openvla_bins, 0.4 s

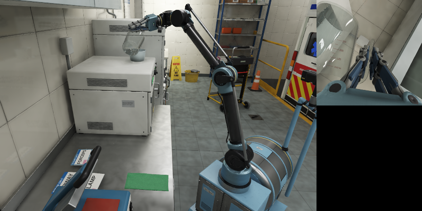R -152 -463 1195, -87 37 -33, -3 -69 -72, 9. Camera 724, 2 -91 -42

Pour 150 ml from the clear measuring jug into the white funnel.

128 125 129 125 128 128 0
